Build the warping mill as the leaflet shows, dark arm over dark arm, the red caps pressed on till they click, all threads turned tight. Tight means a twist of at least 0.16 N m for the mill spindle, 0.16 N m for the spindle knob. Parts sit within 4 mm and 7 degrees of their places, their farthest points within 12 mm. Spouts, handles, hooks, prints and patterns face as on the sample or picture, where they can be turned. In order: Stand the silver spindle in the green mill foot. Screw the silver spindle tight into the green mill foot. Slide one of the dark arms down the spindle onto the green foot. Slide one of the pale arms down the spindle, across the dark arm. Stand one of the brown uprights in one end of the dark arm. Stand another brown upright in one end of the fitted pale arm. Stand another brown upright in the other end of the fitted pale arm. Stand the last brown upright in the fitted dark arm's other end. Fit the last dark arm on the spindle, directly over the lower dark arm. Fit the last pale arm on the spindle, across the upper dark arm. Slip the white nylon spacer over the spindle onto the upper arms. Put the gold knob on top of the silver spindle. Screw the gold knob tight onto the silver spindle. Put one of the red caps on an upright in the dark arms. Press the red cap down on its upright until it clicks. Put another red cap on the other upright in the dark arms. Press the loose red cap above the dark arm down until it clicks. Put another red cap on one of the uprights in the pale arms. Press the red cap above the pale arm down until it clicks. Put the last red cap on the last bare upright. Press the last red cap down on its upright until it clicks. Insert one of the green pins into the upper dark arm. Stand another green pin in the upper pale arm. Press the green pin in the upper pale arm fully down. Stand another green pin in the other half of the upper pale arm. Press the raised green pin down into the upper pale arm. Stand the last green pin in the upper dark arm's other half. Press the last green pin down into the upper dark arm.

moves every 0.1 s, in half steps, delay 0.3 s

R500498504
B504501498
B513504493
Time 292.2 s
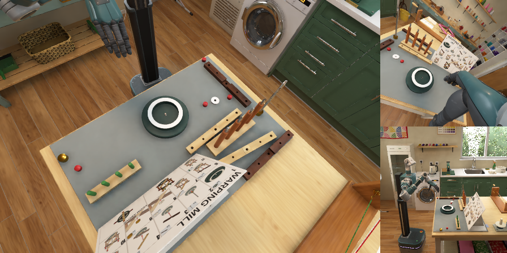C565 R456603371499600501551501414096t515488623i521606624m504606625r487607622l472604602e374598399

B526509486
R508502498 B537512481
B543514478
B544514477
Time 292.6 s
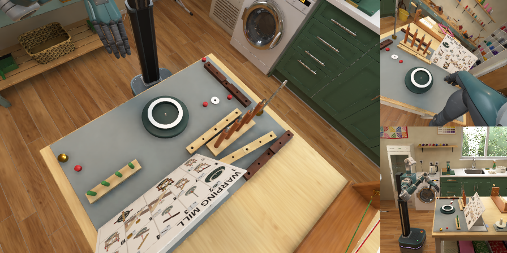C565 R456603369500600500550501413096t515488623i521606624m504606625r487607622l472604602e375598398

B540512479
B531509483
B519506489
hold
